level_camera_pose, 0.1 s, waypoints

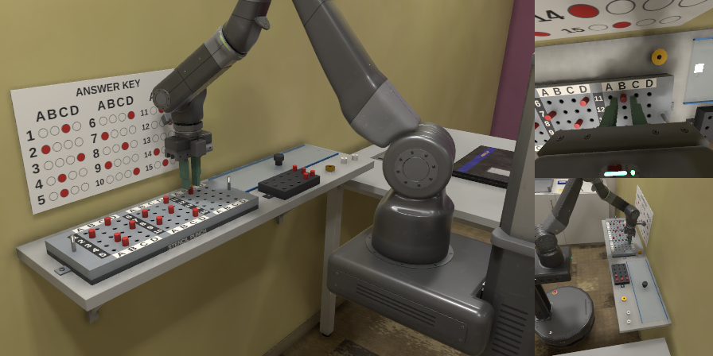R -183 436 1098, 0 100 0, 66 0 75, 21. Base. Camera 498, 0 36 93, 100 -1 0
R454609525500600500566500575021 B500500500

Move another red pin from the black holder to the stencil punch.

R470600532500600500565500576021 B500501500
